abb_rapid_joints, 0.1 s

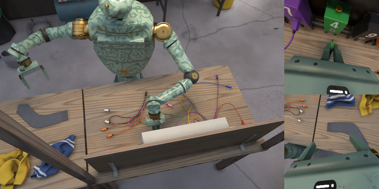R joints -28 60 60 117 130 -113 7, 341 -491 264, 42 30 -86, 58 -82 0, 110. L joints 55 41 -68 102 54 -93 102, 560 233 82, 56 14 -82, 26 -96 2, 13. Torso joints 347. Base. Camera 988 181 1320, -49 -4 -87, -6 100 -1
T_ROB_R: MoveAbsJ [-28.4,60.4,60.2,116.5,130.2,-113.0,6.9], vmax, fine, tool0;
T_ROB_R: g_MoveTo 110.0;
T_ROB_L: MoveAbsJ [55.3,40.9,-67.5,102.1,53.8,-93.1,102.2], vmax, fine, tool0;
T_ROB_L: g_MoveTo 12.7;
Set_torso [347.0];
Set_base [0.0,0.0,0.0];

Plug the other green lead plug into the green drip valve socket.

T_ROB_L: MoveAbsJ [56.1,41.0,-67.0,99.8,54.2,-91.3,99.7], vmax, fine, tool0;
T_ROB_L: g_MoveTo 0.0;
Set_base [-0.1,0.0,0.0];
